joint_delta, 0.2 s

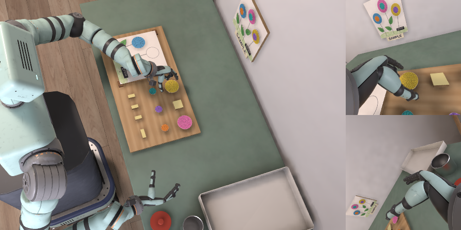R joints -27 25 16 137 56 -34 105, 371 -328 201, 73 68 5, 64 -67 -38, 81, tips 13 -10 103, 18 89 104, 3 90 105. L joints 49 33 -56 95 37 -76 121, 560 58 70, 19 -42 -89, -94 -35 -3, 49, tips 12 3 104, 13 -81 106, 5 -37 63. Torso joints 278. Base. Camera 181 -541 1465, 22 31 -92, 92 -39 9

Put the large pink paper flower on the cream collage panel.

R500501499499501502499500 L528422484446491470527500t500500500i500500500m500500500 B500500500
